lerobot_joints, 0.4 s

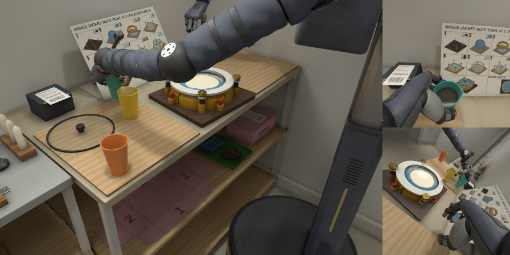R joints 60 42 -59 63 101 -75 -72, 601 -268 973, 0 0 -100, 14 99 0, 40, tips 14 19 124, 24 74 125, 6 75 125, -10 40 66, -21 39 60. L joints 52 24 -55 47 87 -33 12, 726 148 909, 3 -64 -77, -100 -5 0, 52, tips 15 -13 124, 21 -80 125, 4 -81 125, -12 -75 121, -28 -104 102. Torso joints 803. Base. Camera -28 913 1396, 41 -72 -56, -87 -49 -1
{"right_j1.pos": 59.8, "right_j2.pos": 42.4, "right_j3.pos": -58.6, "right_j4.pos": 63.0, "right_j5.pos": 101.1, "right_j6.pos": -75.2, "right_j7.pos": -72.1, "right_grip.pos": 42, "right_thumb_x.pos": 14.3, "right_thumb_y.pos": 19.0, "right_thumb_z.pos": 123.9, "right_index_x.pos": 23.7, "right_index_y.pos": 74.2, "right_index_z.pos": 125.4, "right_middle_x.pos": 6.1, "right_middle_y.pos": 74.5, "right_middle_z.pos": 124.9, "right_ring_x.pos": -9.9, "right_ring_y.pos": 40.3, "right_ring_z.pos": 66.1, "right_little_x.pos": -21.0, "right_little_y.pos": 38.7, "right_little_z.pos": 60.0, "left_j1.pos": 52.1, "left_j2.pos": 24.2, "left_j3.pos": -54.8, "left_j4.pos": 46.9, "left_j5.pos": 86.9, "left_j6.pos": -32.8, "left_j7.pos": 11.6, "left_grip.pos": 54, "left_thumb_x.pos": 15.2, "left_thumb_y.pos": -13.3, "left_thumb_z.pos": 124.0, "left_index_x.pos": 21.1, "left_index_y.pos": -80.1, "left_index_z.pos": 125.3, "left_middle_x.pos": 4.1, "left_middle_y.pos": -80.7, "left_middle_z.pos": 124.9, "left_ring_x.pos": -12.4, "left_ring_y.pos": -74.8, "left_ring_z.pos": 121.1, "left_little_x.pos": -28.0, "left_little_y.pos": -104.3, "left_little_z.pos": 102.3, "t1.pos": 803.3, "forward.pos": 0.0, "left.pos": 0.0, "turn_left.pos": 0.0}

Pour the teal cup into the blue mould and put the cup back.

{"right_j1.pos": 59.7, "right_j2.pos": 42.5, "right_j3.pos": -58.6, "right_j4.pos": 63.2, "right_j5.pos": 101.1, "right_j6.pos": -75.1, "right_j7.pos": -72.1, "right_grip.pos": 43, "right_thumb_x.pos": 14.0, "right_thumb_y.pos": 18.8, "right_thumb_z.pos": 123.9, "right_index_x.pos": 23.6, "right_index_y.pos": 74.1, "right_index_z.pos": 125.4, "right_middle_x.pos": 6.0, "right_middle_y.pos": 74.6, "right_middle_z.pos": 124.8, "right_ring_x.pos": -9.9, "right_ring_y.pos": 40.4, "right_ring_z.pos": 66.1, "right_little_x.pos": -20.8, "right_little_y.pos": 38.6, "right_little_z.pos": 60.1, "left_j1.pos": 53.3, "left_j2.pos": 28.1, "left_j3.pos": -58.0, "left_j4.pos": 55.2, "left_j5.pos": 84.4, "left_j6.pos": -33.4, "left_j7.pos": 18.2, "left_grip.pos": 37, "left_thumb_x.pos": 17.4, "left_thumb_y.pos": -25.7, "left_thumb_z.pos": 123.0, "left_index_x.pos": 21.1, "left_index_y.pos": -71.0, "left_index_z.pos": 124.3, "left_middle_x.pos": 4.1, "left_middle_y.pos": -77.1, "left_middle_z.pos": 124.2, "left_ring_x.pos": -12.4, "left_ring_y.pos": -73.5, "left_ring_z.pos": 120.8, "left_little_x.pos": -27.8, "left_little_y.pos": -104.3, "left_little_z.pos": 102.3, "t1.pos": 804.1, "forward.pos": 0.0, "left.pos": 0.0, "turn_left.pos": 0.0}
